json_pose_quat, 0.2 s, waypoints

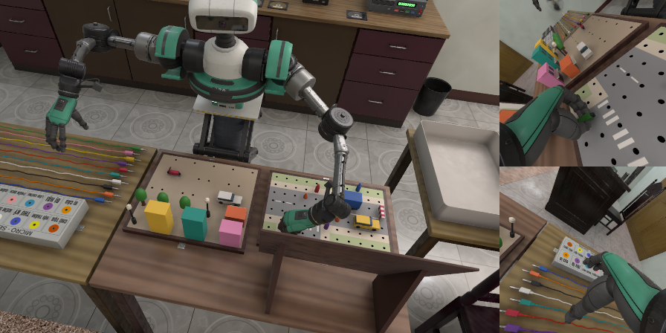R 460 -422 1024, 1 0 -100, 98 -17 1, 96, tips 15 -12 123, 21 106 124, 4 106 125, -13 107 122, -28 104 102. L 550 341 841, 0 0 -100, 1 100 0, 10, tips 15 -33 124, 23 -58 126, 6 -58 125, -10 -43 56, -21 -41 51. Base. Camera 1167 257 1790, -68 -8 -73, -18 98 5
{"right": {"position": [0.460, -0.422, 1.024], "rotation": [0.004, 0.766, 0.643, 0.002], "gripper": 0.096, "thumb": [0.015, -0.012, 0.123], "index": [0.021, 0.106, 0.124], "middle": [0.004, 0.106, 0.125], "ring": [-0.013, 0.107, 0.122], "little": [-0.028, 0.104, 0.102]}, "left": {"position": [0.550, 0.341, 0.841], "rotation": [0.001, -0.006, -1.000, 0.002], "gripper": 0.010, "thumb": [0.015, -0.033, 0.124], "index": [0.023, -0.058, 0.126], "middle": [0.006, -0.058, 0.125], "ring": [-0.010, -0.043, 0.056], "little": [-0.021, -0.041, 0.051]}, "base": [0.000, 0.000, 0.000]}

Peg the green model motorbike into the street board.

{"left": {"position": [0.550, 0.341, 0.839], "gripper": 0.012, "thumb": [0.015, -0.032, 0.124], "index": [0.023, -0.060, 0.126], "middle": [0.006, -0.060, 0.125]}}
